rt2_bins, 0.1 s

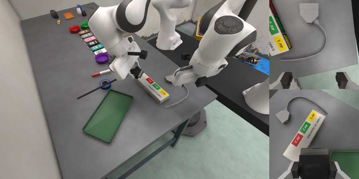R 565 -81 131, -28 47 -83, 87 50 -1, 46. L 407 112 115, -5 -16 -99, -94 33 0, 76. Camera 837 306 577, -36 -52 -77, -80 60 -4

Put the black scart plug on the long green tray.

0 146 128 126 128 128 145 138 128 128 128 128 128 128 14
